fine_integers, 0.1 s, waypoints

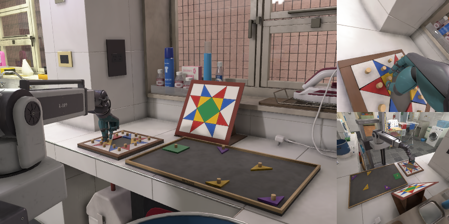R 670 184 907, 0 0 -100, 96 28 0, 21, tips 15 30 122, 24 65 123, 6 66 123, -8 32 78, -18 32 70. Base. Camera -388 -659 1307, 87 44 -21, 44 -90 -3
67002,18398,90659,18863,25097,-52,2111,1459,2953,12235,2360,6539,12273,587,6590,12304,-830,3180,7784,-1819,3213,7033,0,0,0

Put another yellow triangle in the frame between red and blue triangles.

66958,17246,92918,18753,25187,-36,2141,1471,2929,12232,2358,6561,12273,582,6516,12300,-830,3158,7689,-1791,3254,7002,23,0,-1
